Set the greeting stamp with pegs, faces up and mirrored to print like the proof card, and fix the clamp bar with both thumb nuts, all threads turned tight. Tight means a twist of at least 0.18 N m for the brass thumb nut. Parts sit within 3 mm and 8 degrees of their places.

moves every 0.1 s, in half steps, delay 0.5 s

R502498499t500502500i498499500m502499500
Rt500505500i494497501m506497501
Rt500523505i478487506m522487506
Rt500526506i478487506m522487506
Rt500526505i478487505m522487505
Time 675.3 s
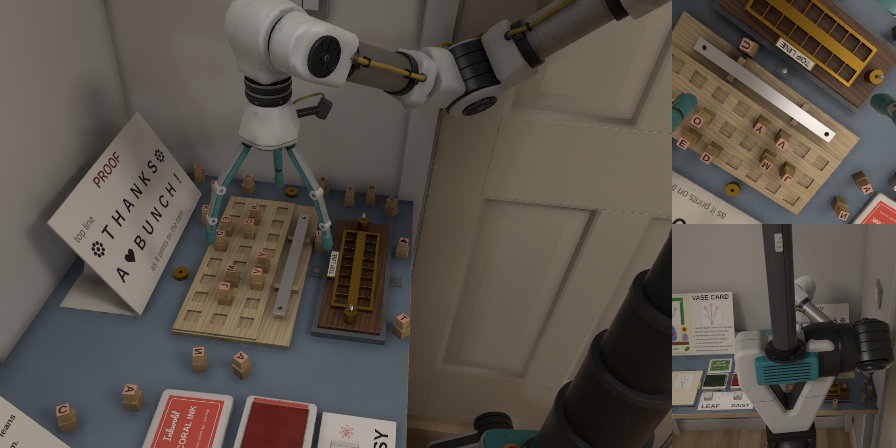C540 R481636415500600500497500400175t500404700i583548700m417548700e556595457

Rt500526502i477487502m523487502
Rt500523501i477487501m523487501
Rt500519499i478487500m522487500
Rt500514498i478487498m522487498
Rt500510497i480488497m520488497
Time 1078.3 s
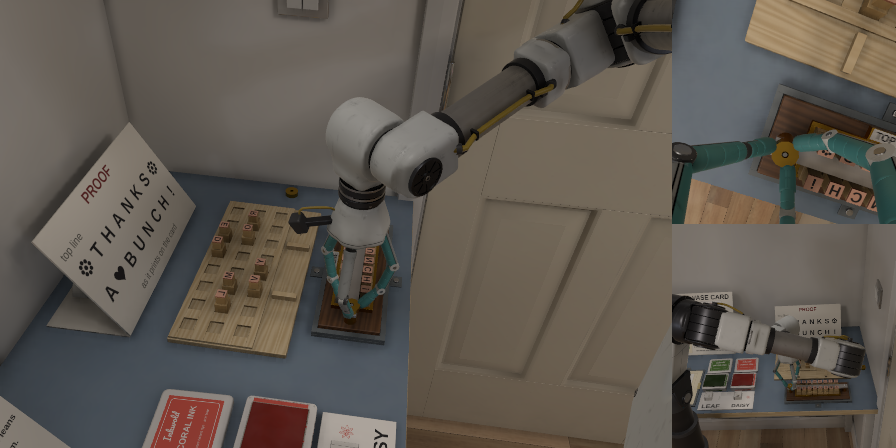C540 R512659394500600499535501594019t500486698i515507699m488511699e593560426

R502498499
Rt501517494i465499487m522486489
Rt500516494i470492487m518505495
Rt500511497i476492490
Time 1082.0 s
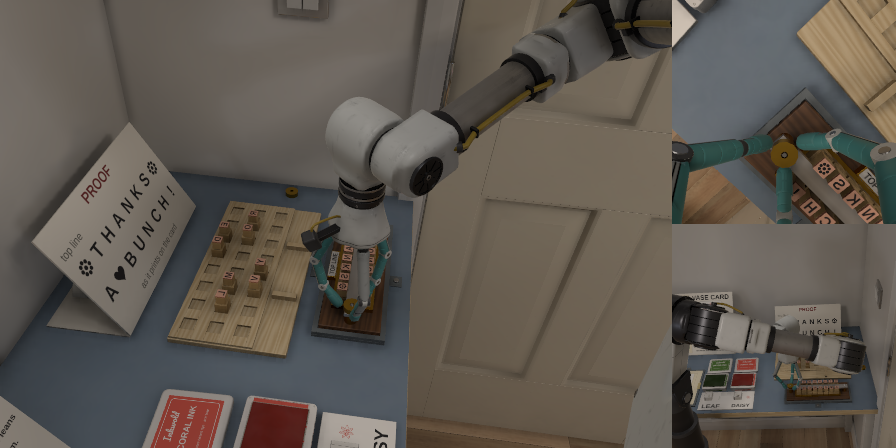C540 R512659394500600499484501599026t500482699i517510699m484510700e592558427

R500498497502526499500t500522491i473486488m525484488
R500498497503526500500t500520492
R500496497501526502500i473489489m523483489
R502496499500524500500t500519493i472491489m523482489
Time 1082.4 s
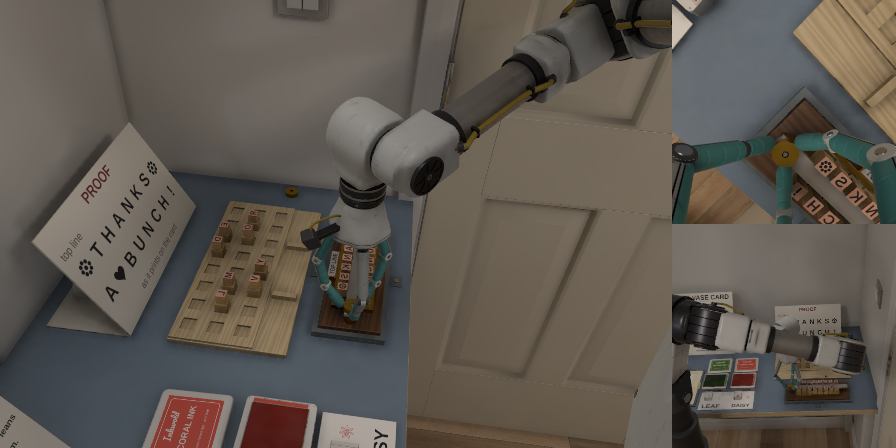C540 R512659394500600499491501600021t500484700i516508700m486509700e592558427

R500496500500524500500m522481489
R500496500500524500500i470493489m521480489
R499496498500526500500
R502496499500526500500i469495489m520478489
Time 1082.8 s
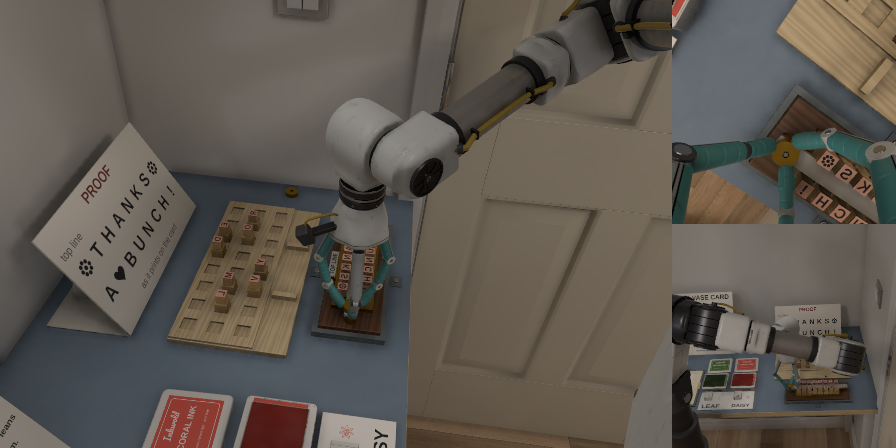C540 R512659394500600500507500600019t500486698i516505699m488510699e593559427

R502496499500526500500
R502496499501526502500i468498489m518476489
R502496499501526502500i468499489m518475489e503494500
R502496499502526499500i467501488m517473488
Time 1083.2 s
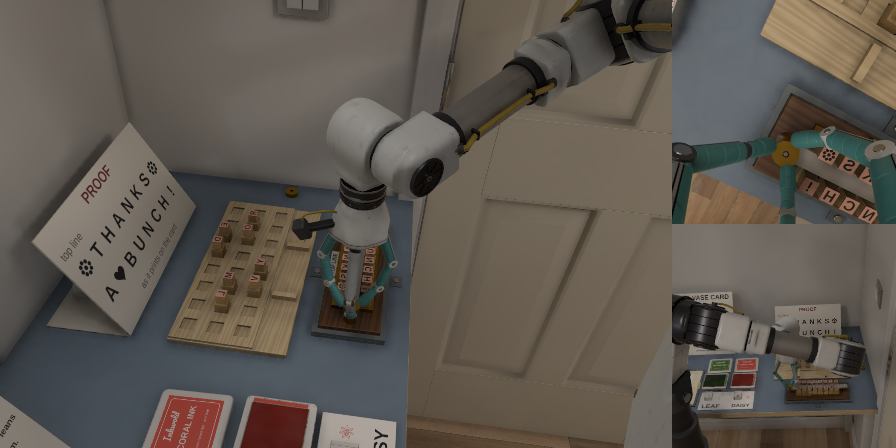C540 R512659394500600499519501598019t500486698i517504699m489511699e593559427

R502496499500526500500
R502498499500524500500i466502488m517472488
R502496499500518500500i466503489m516471488
hold
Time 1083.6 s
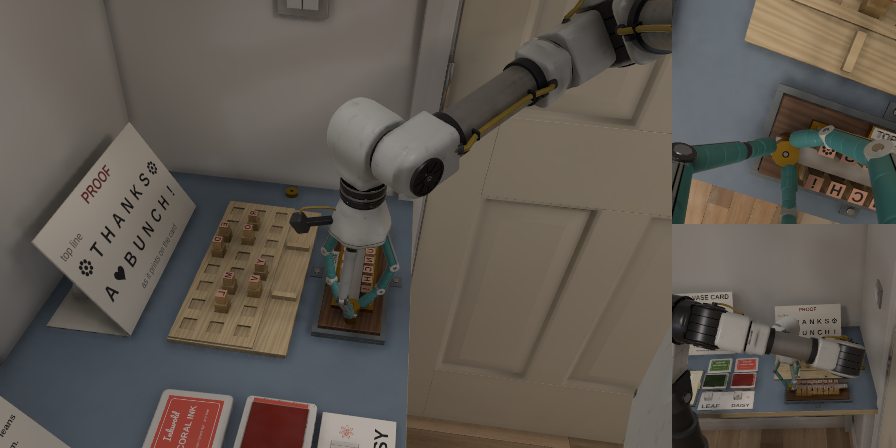C540 R512659394500600499536501593019t500486698i517503699m489512699e593560426

Rt501518494i466504489m516469488
hold
hold
Rt500509497i485497496m511488495
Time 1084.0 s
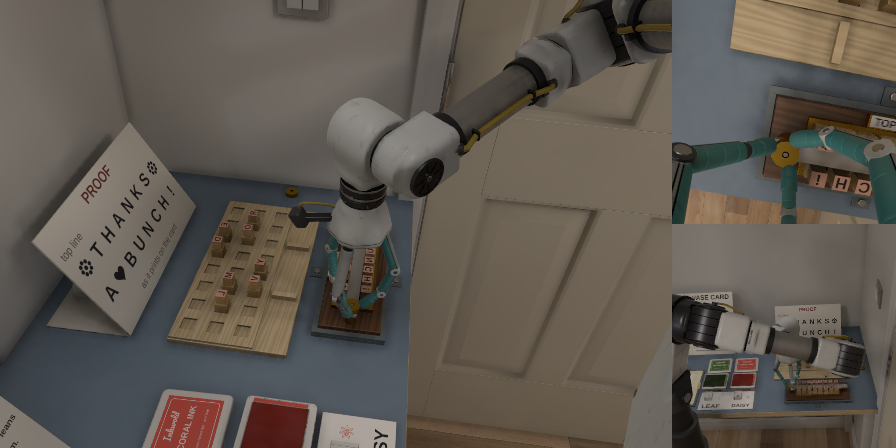C540 R512659394500600499548501588019t500486698i516503699m489512699e593559426

Rt500501500i500500501m500501500
Rt500499500i501501500m499501500
Rt500499500i500502500m498500500
Rt500498499i500502499m497500500
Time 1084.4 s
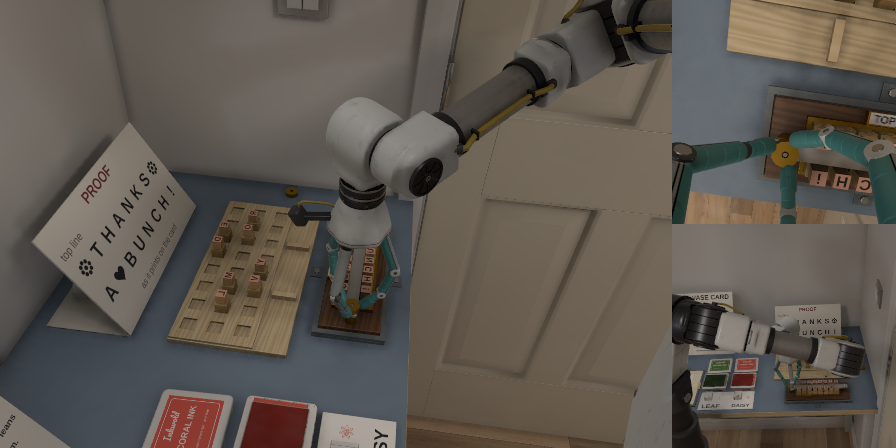C540 R512659394500600499549501587019t500485698i516503699m489512699e593560426

Ri501503500m497501500
Rt500494500i503506500m494501500
Rt500494501i503507500m494500500
Ri501505500m495499500
Ri500503500m497498500
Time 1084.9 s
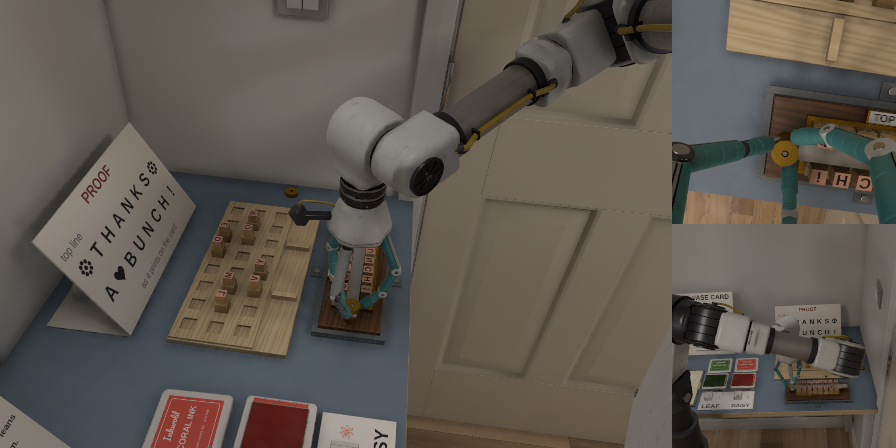C540 R512659394500600499549501587024t500483699i519503699m487513699e593559426

R500498497500490500500
R500498497500472500500i499502501
R500498497500446500500i499502501
R500498497500418500500
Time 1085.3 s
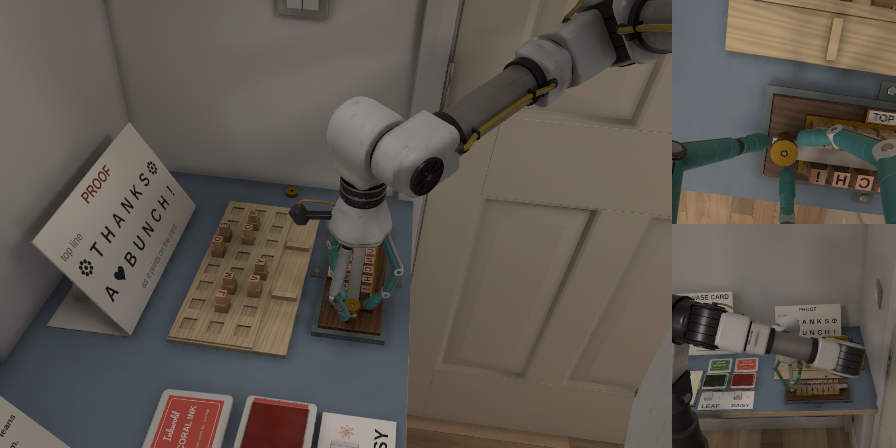C540 R512659394500600499549501587034t500476699i521510699m481513699e593559426

R500498497500410500500
R500498497500420500500
R500498497500444500500e498488504
R502498496500470500500
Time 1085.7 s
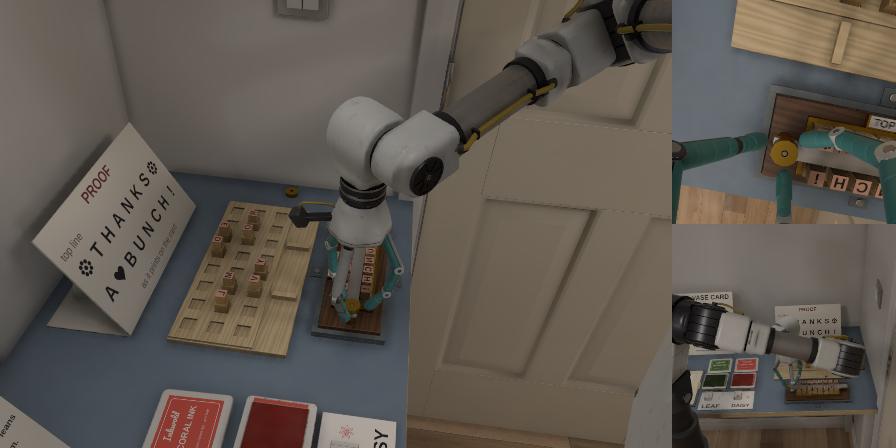C540 R512659394500600499536501593035t500476699i521512700m479512699e593559427

hold
hold
hold
Rt500504500i495496499m504498500
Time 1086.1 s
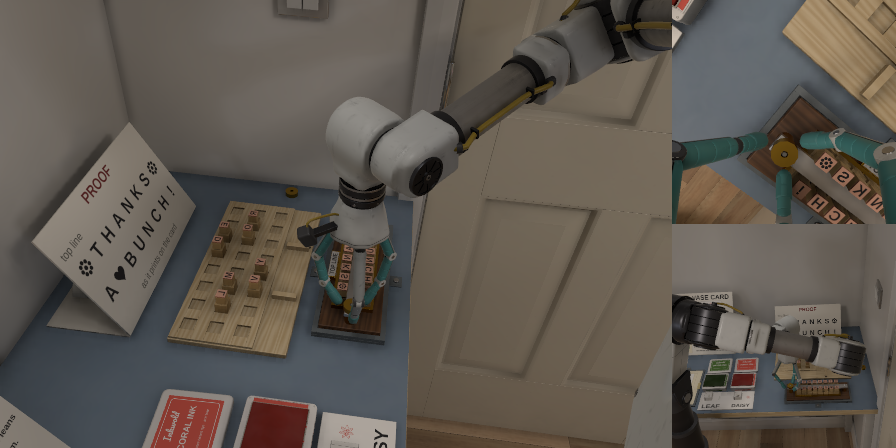C540 R512659394500600499489501599035t500476699i520513700m479512699e592558427

hold
Rt500504500m504498500
Rt500504500i496498500m504498500
Rt500504500i501500500m504498500
Rt500504500i501500500m504498500
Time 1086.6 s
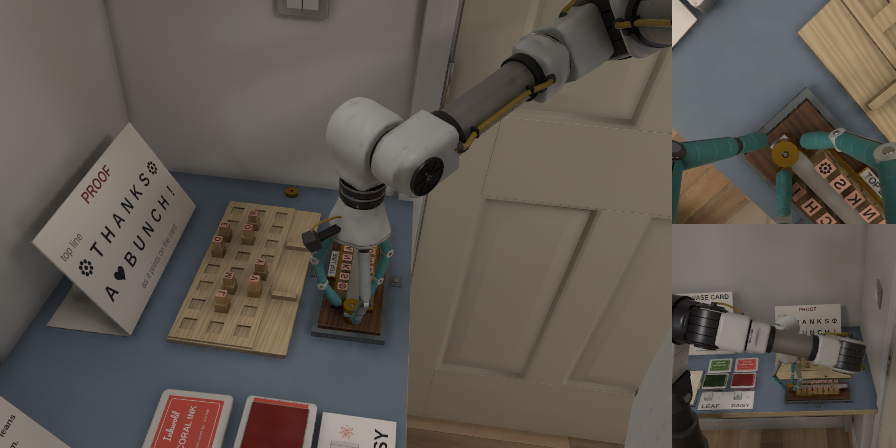C540 R512659394501600499484501599033t500477699i519512700m480512699e592558427

Rt500504500m499500500
Rt500506498i491495497m508495497
Rt500510496i483491495m515491494
Rt500511495i483490494m517490493
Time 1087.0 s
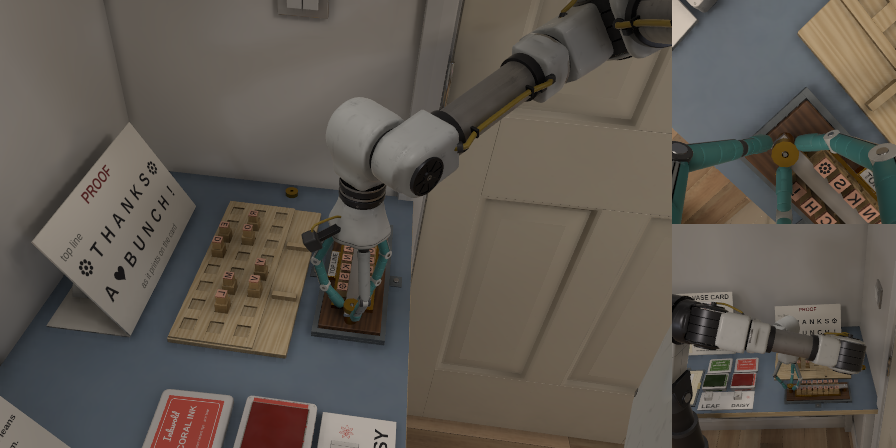C540 R512659394501600499484501599023t500483699i516509700m485509700e592558427

Rt500512495i482490493m518490492
Rm518490493
R500496497501504502500t500512496m518491493
R500496497501512502500
R499496498500520500500
R499496498500524500500
R499496498500526500500
R500496497500526500500t500514495i477490491m518488492
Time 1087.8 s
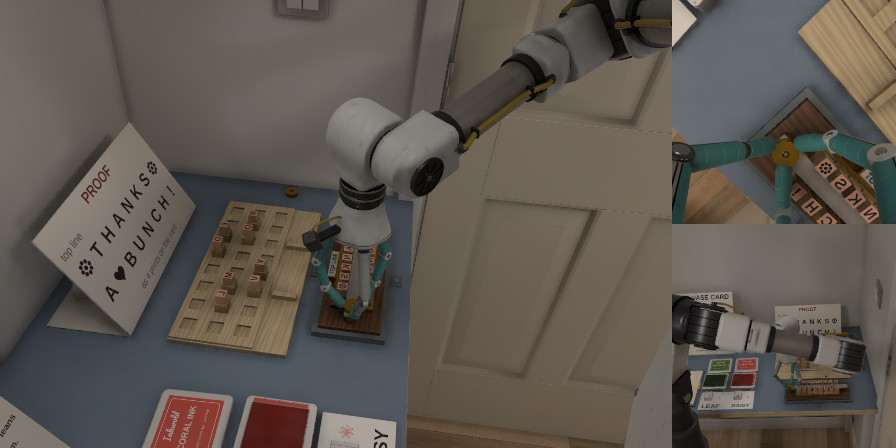C540 R512659394501600499484501599019t500485698i515508699m486507699e592558427

R502496499500524500500t500516495i474490490m520486491
R502496499500524500500t500518494i471489489m522483490
R502496499500524500500i471490489
R502496499502526499500i471491489m521482490
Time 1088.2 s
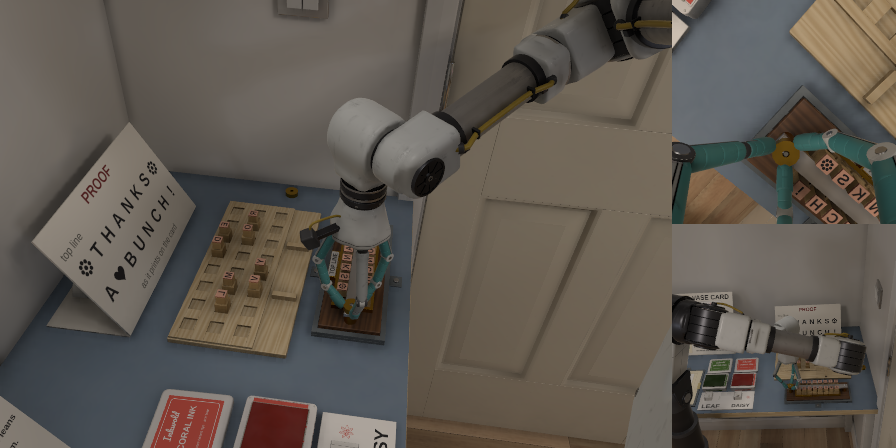C540 R512659394500600499493501600019t500485698i516507699m487508699e592558427

R502498499502526499500i470493489
R500498497500526500500i471494489m521480489
R500496497500524500500
R502496499500524500500i470497489m520478489
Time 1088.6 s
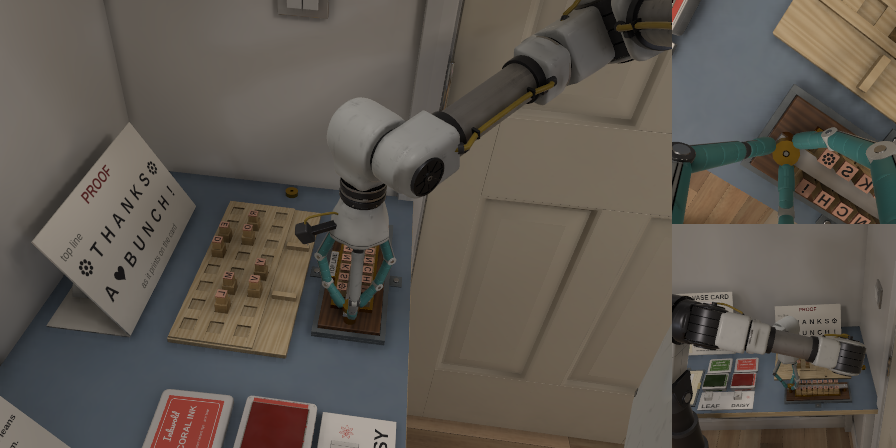C540 R512659394500600499510501599019t500485698i517505699m489509699e593559427

R502496499500526500500m519477489
R502498499501526502500i469499489m518476489
R502498499501526502500
R502496499500526500500i468502490m517473489
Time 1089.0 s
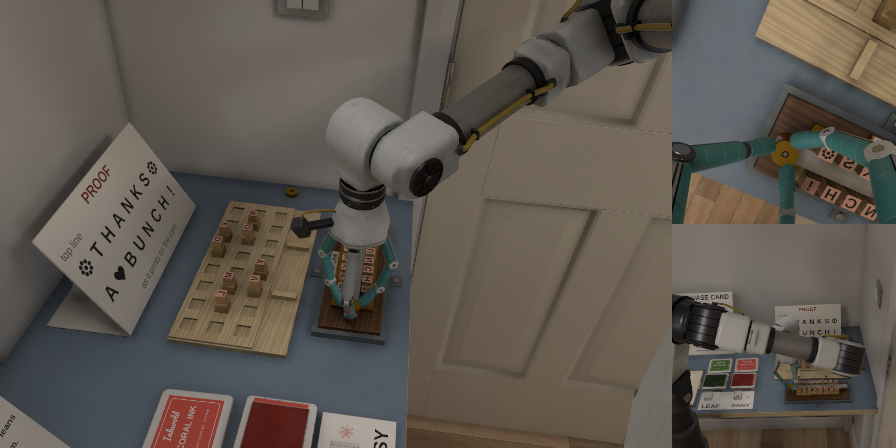C540 R512659394500600499525501597018t500485698i516504699m489511699e593559427

R502496499500522500500
Ri468505489m516471488e500492503
Ri468506490m515470488
hold
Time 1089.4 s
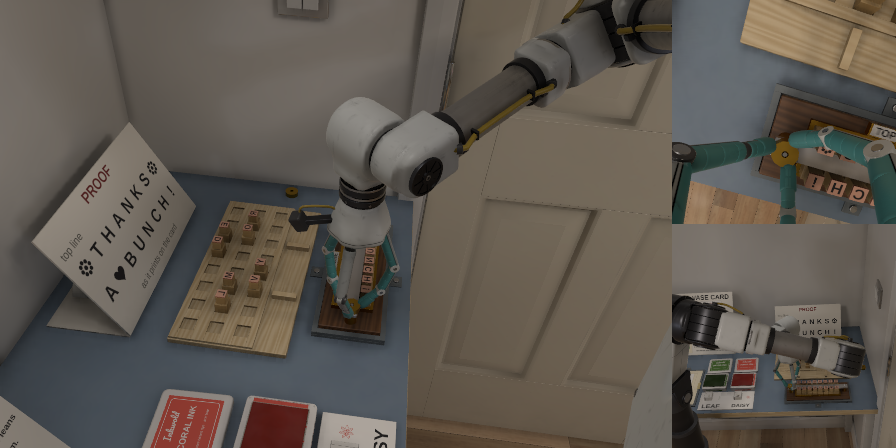C540 R512659394500600499537501593018t500485698i516503698m489511699e593560426

hold
hold
Rt500509497i487498496m511488495
Rt500499500i500500501m500500501
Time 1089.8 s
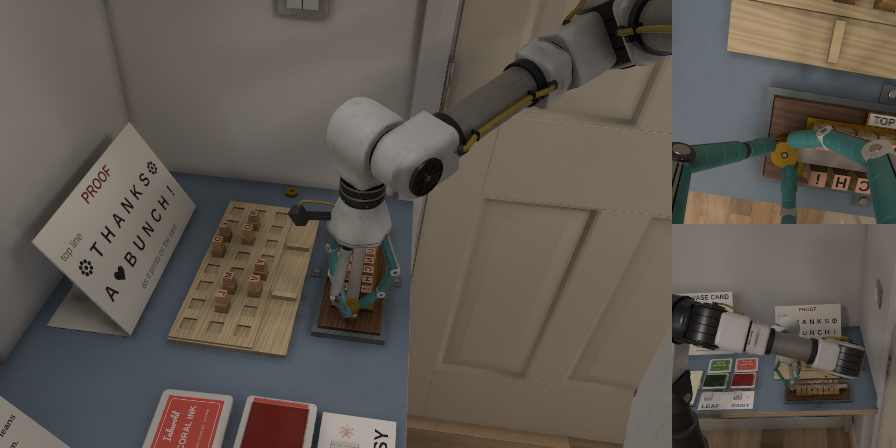C540 R512659394500600499549501587018t500485698i515502698m489512699e593559427

Ri501501500m499500500
Rt500499500m497500500
Rt500499500i500503500m497500500
Rt500498500i501503500m497501500
Rt500494500i504508500m494501500
Rt500494500i504510500m494500500
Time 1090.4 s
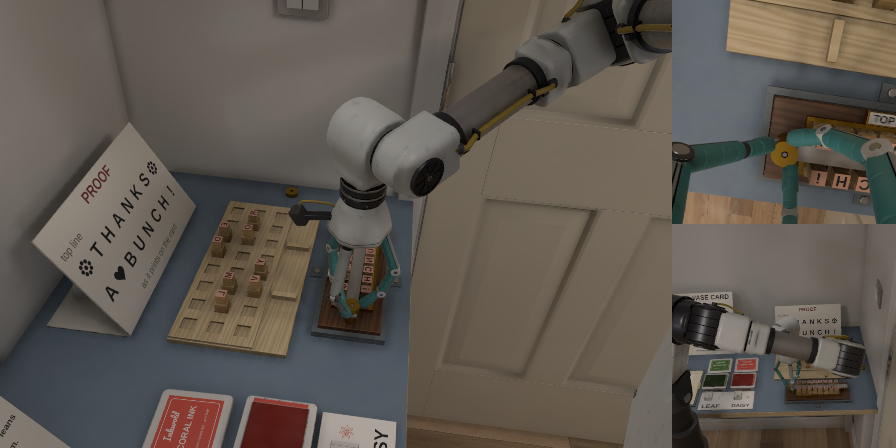C540 R512659394500600499549501587021t500484698i517500699m489513699e593559427

Rt500496501i502508500m495499500
Rm498498500
R500498497500490500500m499499500
R500498497500472500500i500502501
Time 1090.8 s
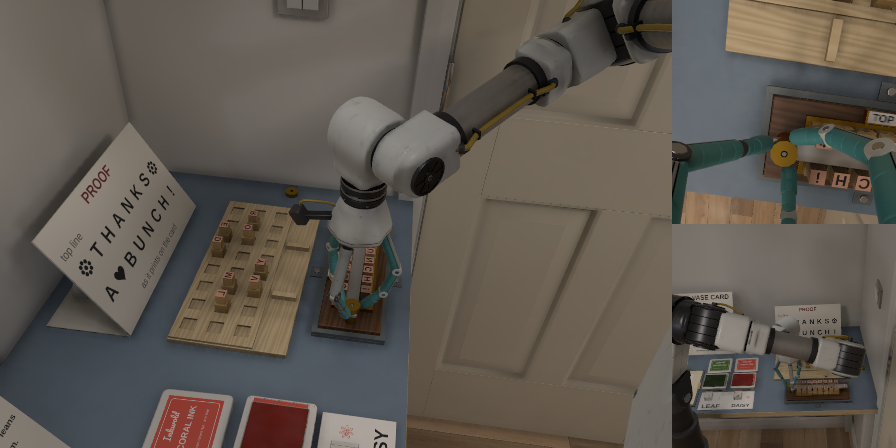C540 R512659395500600499549501587026t500481699i519503699m486514699e593559427

R500498497500446500500i500502501
R500498497500420500500i500502501
R500498497500410500500i499500500
R500498497500420500500i500499500
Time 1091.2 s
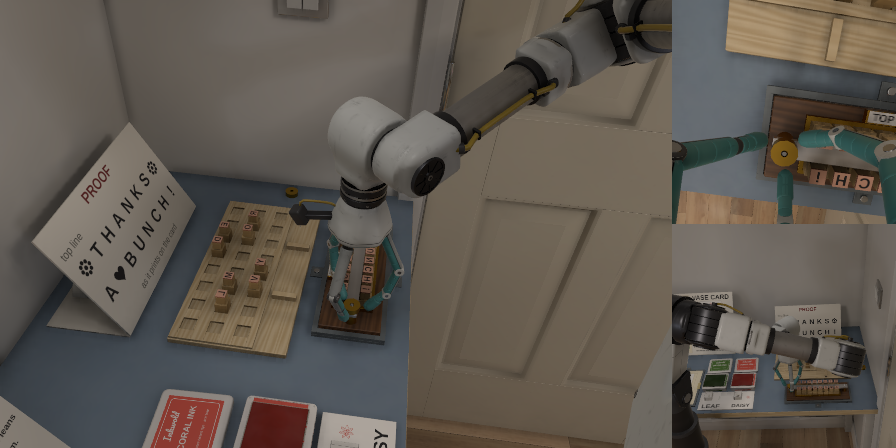C540 R512659394500600499549501587035t500476699i521510699m480513699e593559427

R502498496500444500500
R502498496500470500500
hold
hold
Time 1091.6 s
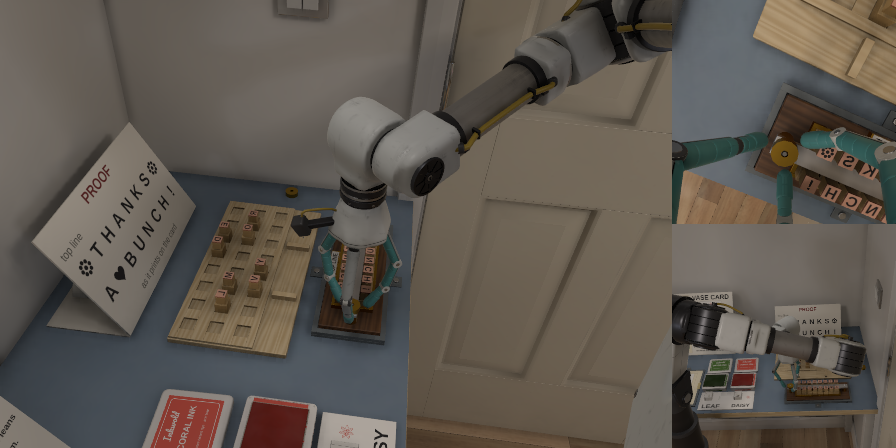C540 R512659394500600499516501599035t500476700i521513700m480512699e593559427

hold
Rt500503500i497499500m502498500
Rt500505500i495497500m504497500
Rt500505500
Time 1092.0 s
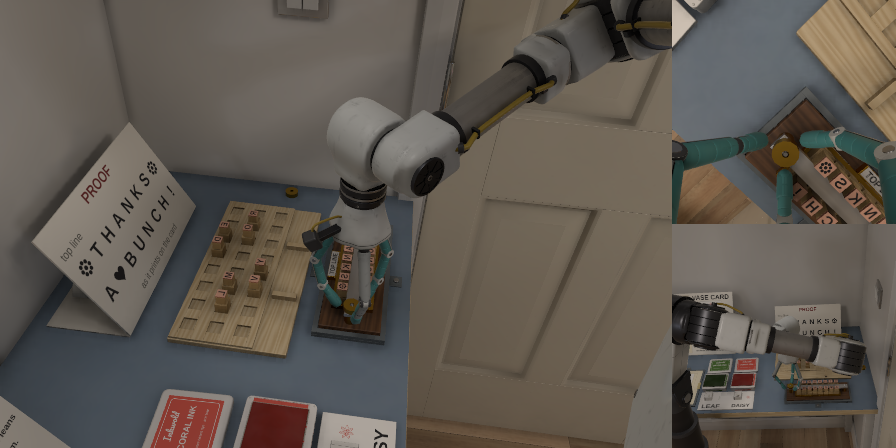C540 R512659394500600499484501599035t500476700i521512700m480512699e592558427

Rt500505500i495497500m504498500
Rt500505500i495497500m504498500
Rt500505500i499500500m504498500
Rt500501500i497499499m501499500
Rt500508497i488493495m510494496
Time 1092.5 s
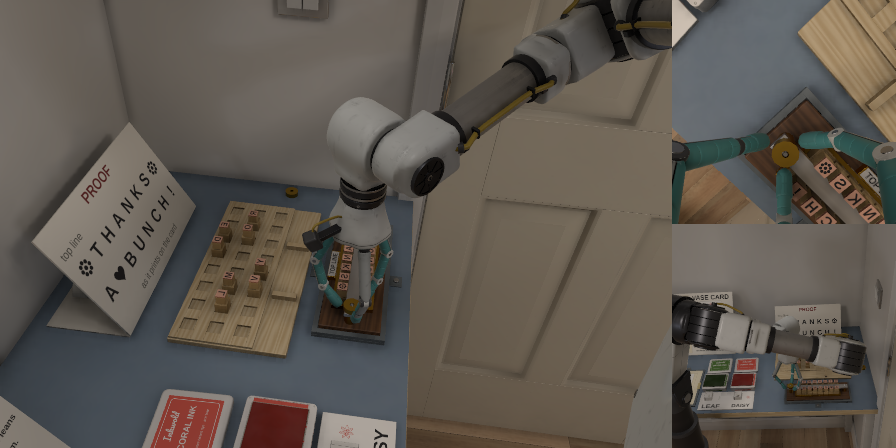C540 R512659394500600499484501599028t500480700i518510700m482510699e592558427

Rt500514494i480488491m518489492
Rt500515494
Ri480489492
Rt500513496m517491494
hold
R500496497500508500500
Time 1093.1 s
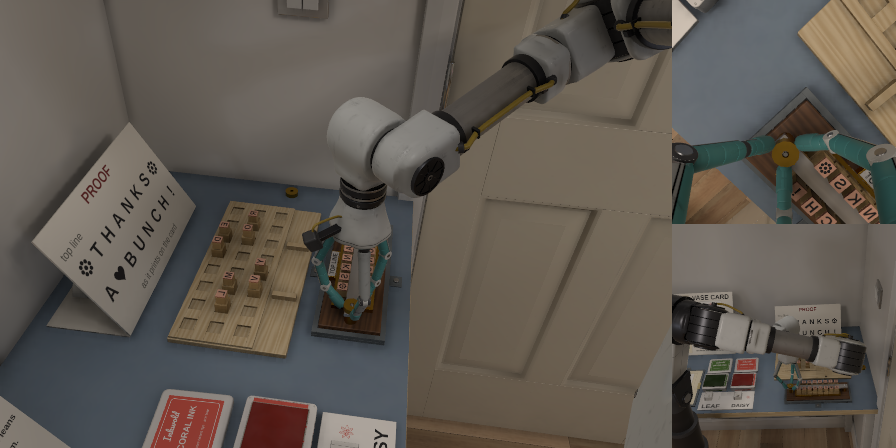C540 R512659394500600499484501599019t500485699i515508699m486508699e592558427

R500496497500516500500
R500496497500522500500
R500496497502524499500t500514495i479488492m518490493
R500496497502526499500t500516494i476487490m520488491e501494502
R500496497500526500500t500518493i472487488m522486490
R499496498501526502500t500519493i470487488m522485490
R500496500501526502500m521484490
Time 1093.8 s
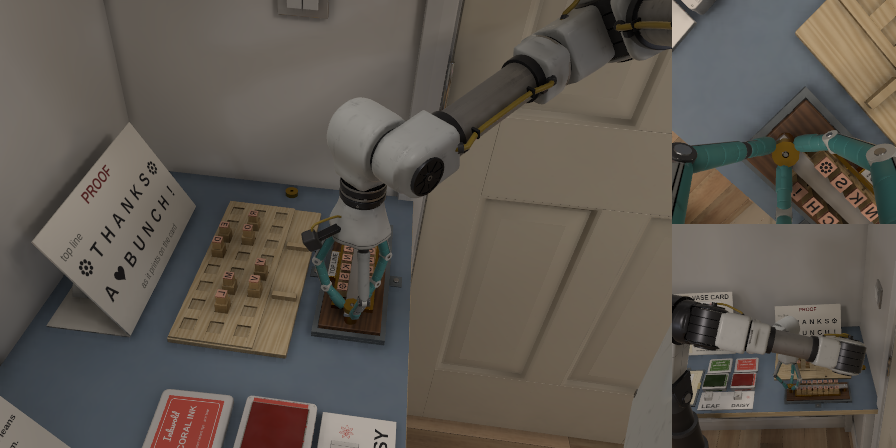C540 R512659394500600499488501599019t500485699i515508699m486508699e593558427

R502496499500524500500i470489488m521483490
R502496499500524500500
R502496499500524500500i470492488m521481489
R502496499500526500500
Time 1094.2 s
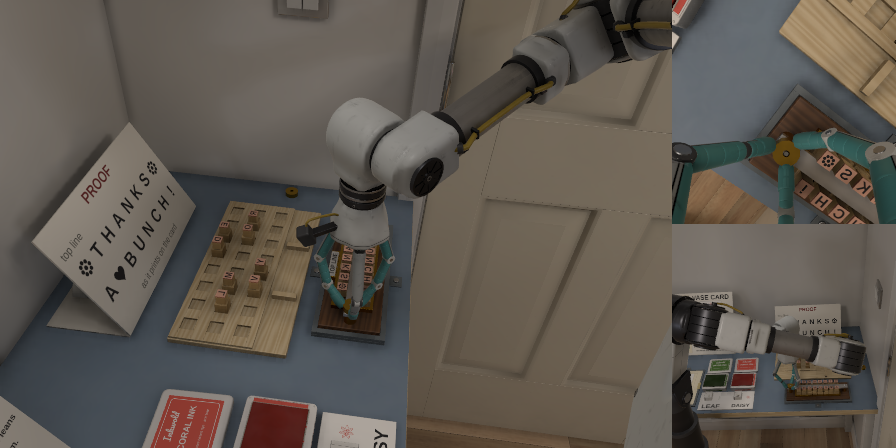C540 R512659394501600499503501600019t500485699i516506699m488510699e592558427

R502496499500526500500i469494488m520479489
R502496499502526499500i468495488m519478489
R502496499502524499500i468497488m519477489
R502496499502524499500
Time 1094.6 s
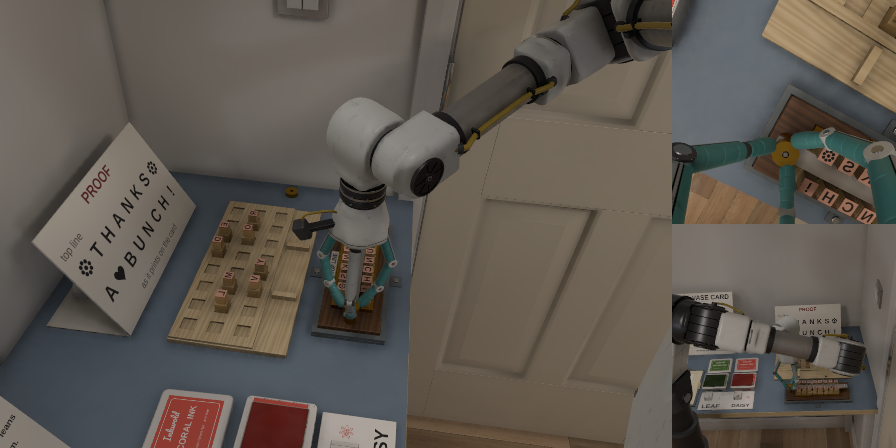C540 R512659394500600499518501598018t500485699i516504699m488511699e593559427

R503496497500526500500i467500488m518475488
R503496497500524500500t501519493i467501488m517474488
R503496497500518500500t501519493i466502488m516472488
Rt501519493i465503488m516471488
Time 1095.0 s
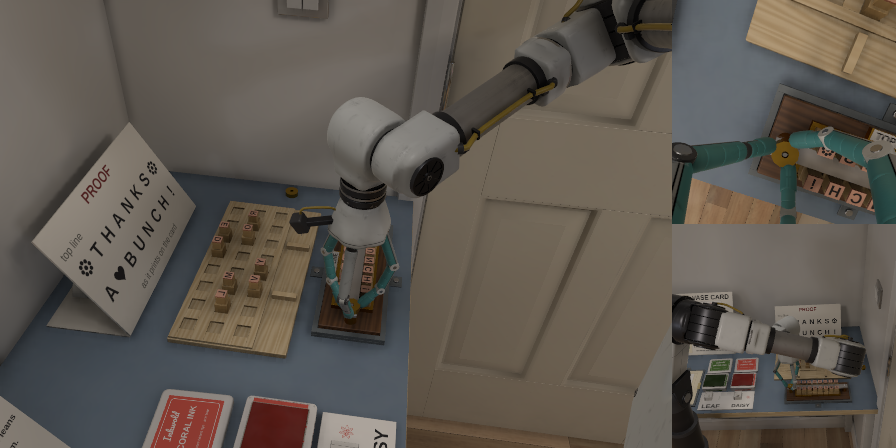C540 R512659394500600499534501594018t500485698i516503699m489511699e593559427

Rt501519493i465504488m515470488
Rt501519493m515469488
hold
Rt501514495i476497492m516481492
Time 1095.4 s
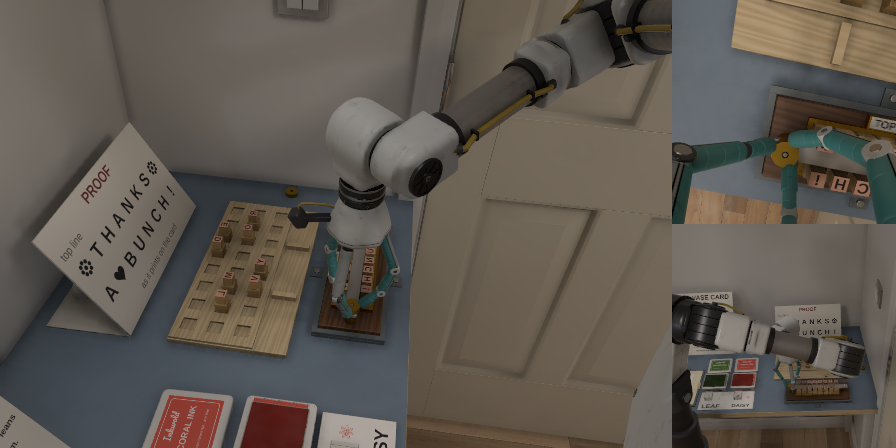C540 R512659394500600499546501589018t500486698i516502699m490512699e593560426

Rt500505499i491501498m504492498
Rt500499500i500501500m499500500
Rt500499500i501502500m498500500
Rt500499500m497500500
Rt500498500i500503500m497501500
Rt500495500i504506500m494502500
Rt500493500i503509500m494500500
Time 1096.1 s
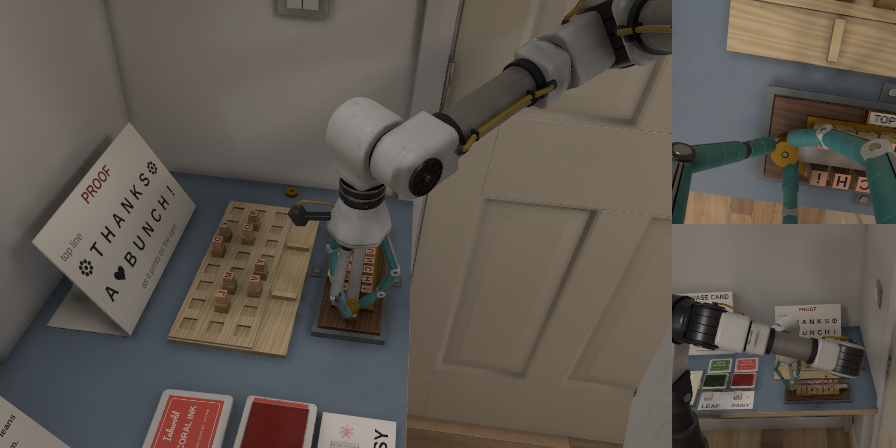C540 R512659394500600499549501587020t500485699i517501699m490513699e593560426

R500498497t500495500i502510500m494499500
Ri500505500m497498500
R500498497501498502500i499502500
R500498497501482502500i499502501m499499501
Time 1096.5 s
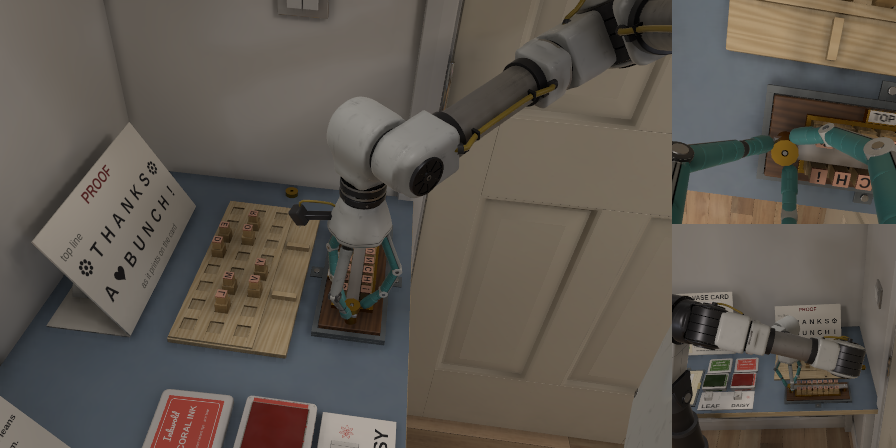C540 R512659394500600499549501587025t500482699i519502699m487514699e593560426

R500498497500460500500
R500498497500430500500e497486505
R500498497500412500500
R500498497500414500500
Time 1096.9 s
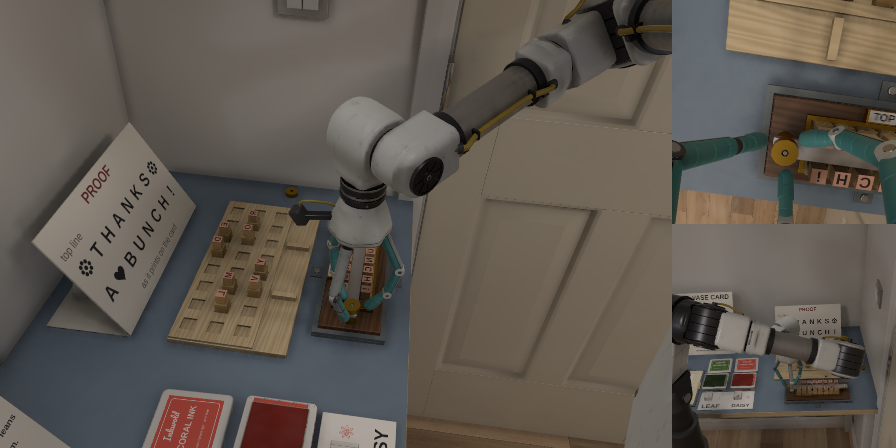C540 R512659394500600499549501587035t500476699i521511699m480513699e593560426

R500498497500430500500
R500498497500458500500
R500498497500480500500
hold
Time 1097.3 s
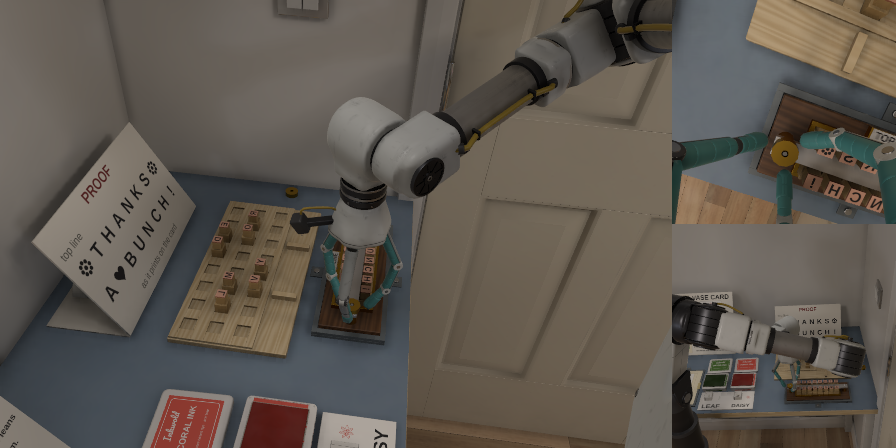C540 R512659394500600500523500597035t500476699i520513700m479512700e593559427

hold
hold
Rt500504501i495496500m505497500
hold
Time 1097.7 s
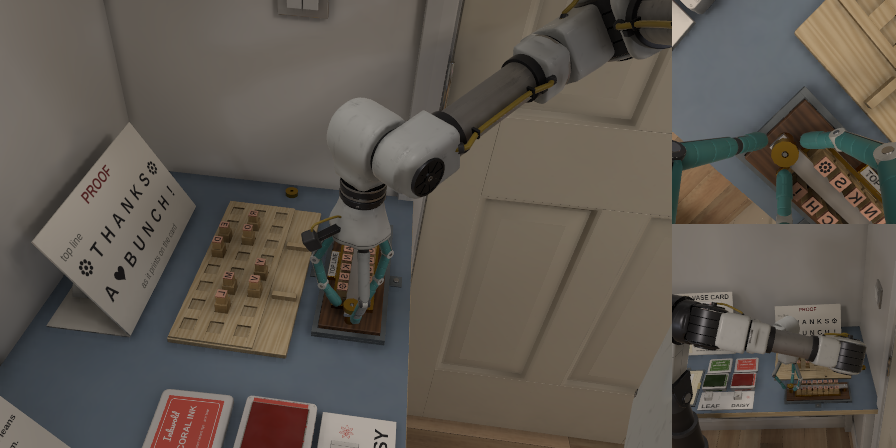C540 R512659394500600500485500599035t500476699i520513700m479512700e592558427

Rt500504500i495496499m505497499
Rt500506500i494497500m505497500
Rt500506500i498499500m505497500
Rt500505500i499500500m500499500
Rt500504498i492496497m506497497
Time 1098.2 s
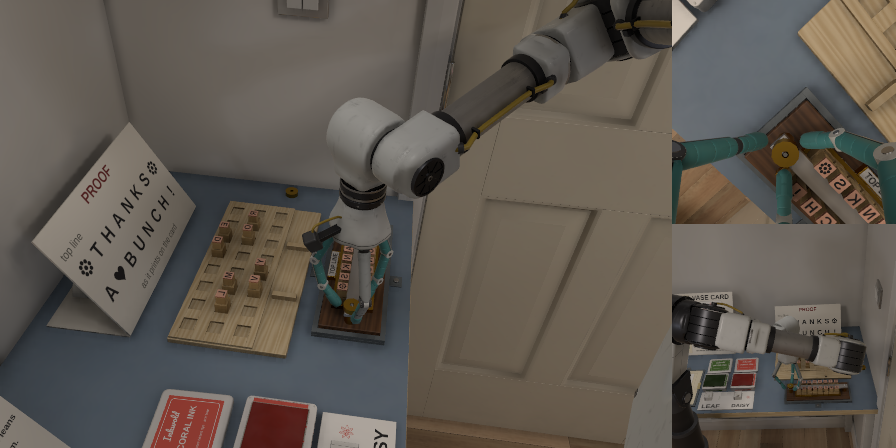C540 R512659394500600499484501599033t500477699i520512700m480512700e592558427

Rt500511496i482490493m515491494
Rt500514495i478487491m520488492
Rt500514495m520489492
Rm519490492
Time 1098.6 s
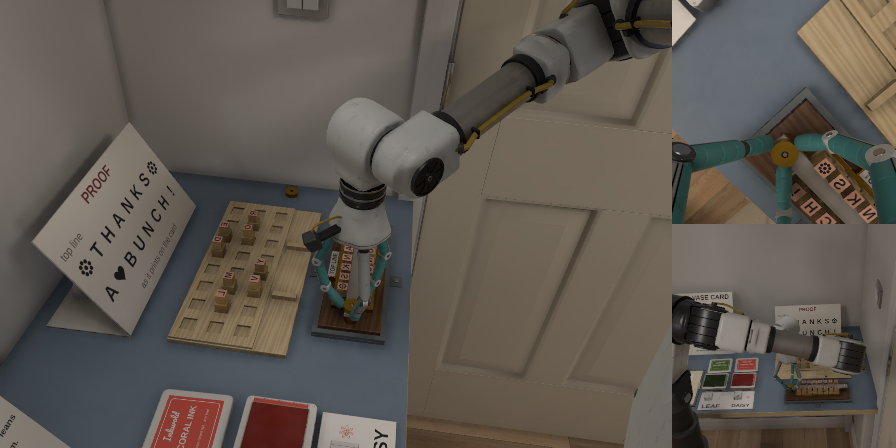C540 R512659394500600499484501599022t500484700i516509701m485509700e592558427

R500496497
R500496497500504500500
R500496497500512500500
R500496497500520500500m519491492
R500496497500524500500
R500496497500526500500
R500496497500526500500t500515495i474488490m520488492
R500496497500526500500t500518493i471488488m522486490
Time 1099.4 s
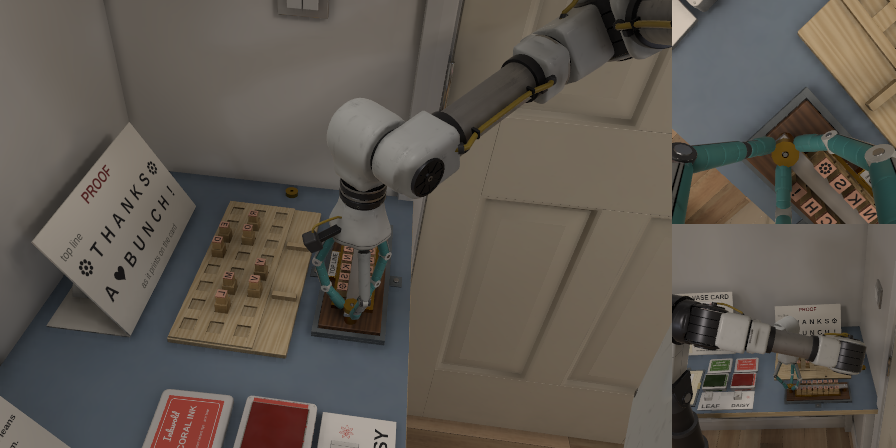C540 R512659394500600499485501599019t500485699i515508700m486508699e592558427

R502496499502524499500t500519493i469488487m524484489
R502496499502524499500i468488487m523483489
R502496499500524500500t500516494i472491489m519484491
R502496499500526500500t500514495i475495491m516484492
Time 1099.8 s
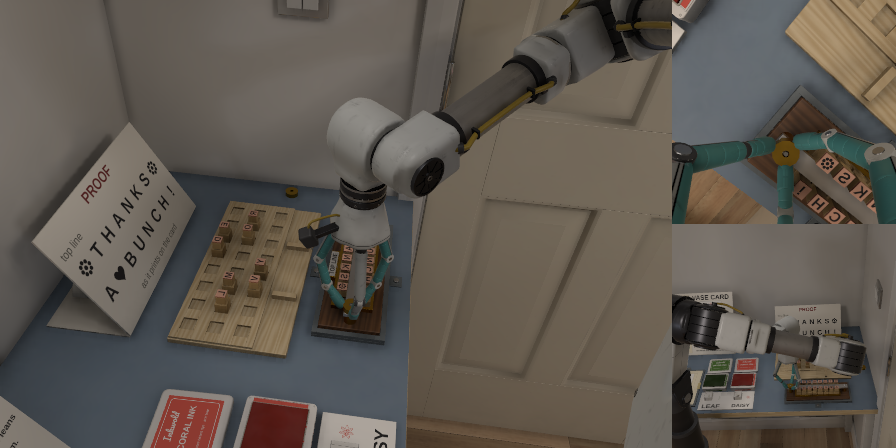C540 R512659394500600499497501600019t500485699i516507700m488509699e593558427

R502496499500526500500t500516494i471494489m519482491
R502496499502526499500t500518494i468494488m521480490e501494502
R502496499501524502500t500519493i467494487m521478489
R502496499501524502500i466495487
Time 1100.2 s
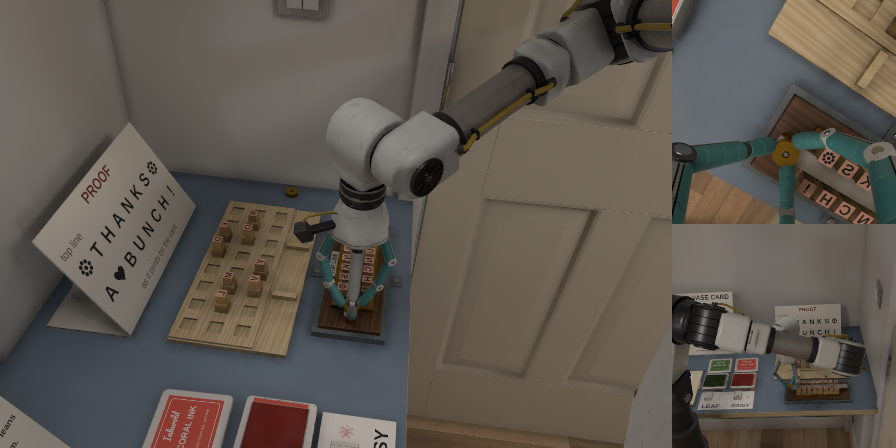C540 R512659394500600499514501599019t500485699i516505700m488510699e593559427

R503496497500526500500i467497487m521476488
R503496497500526500500i466498487m520475488
R502496499502526499500i465500487m519474488
R503496497502520499500i465501487m518472488
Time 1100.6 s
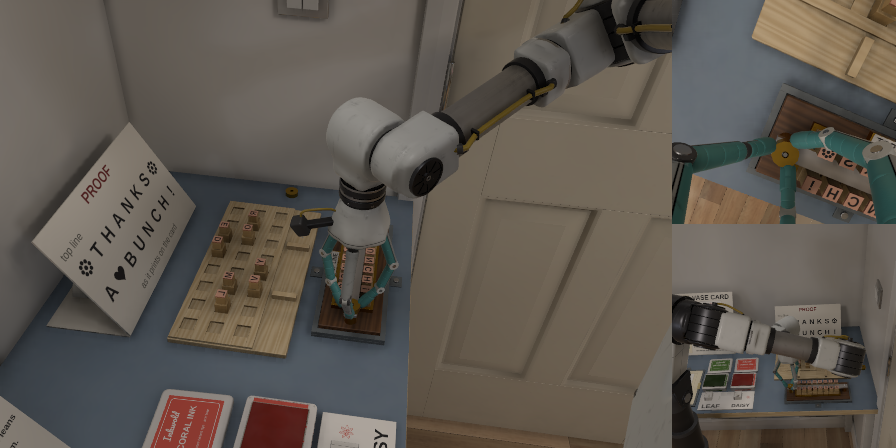C540 R512659394500600499527501596018t500485698i516504700m489511699e593559427

R503496497500514500500t501518493i464502487m517471488
hold
Rt501518494m516469488
hold
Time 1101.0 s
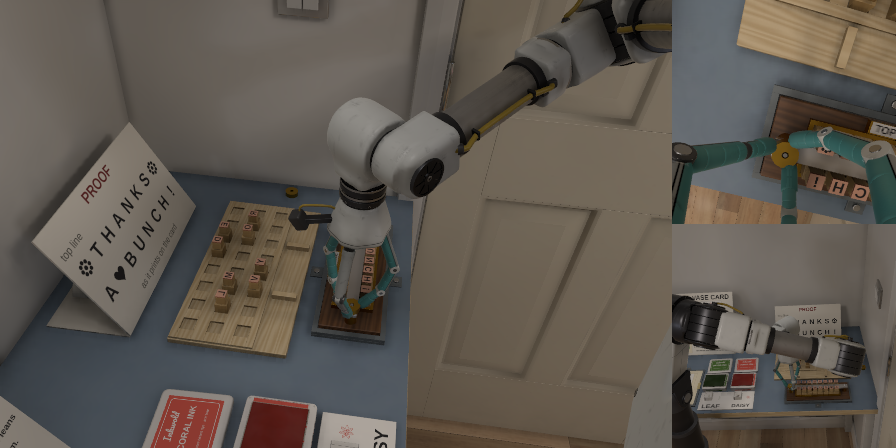C540 R512659394500600499542501591018t500486698i515503699m489513699e593559426

Rt501518494i465503488m516467488
Rt500509497i485497495m511488495
Rt500500499i500500501m501500500
Rt500499500i501501500m499500500
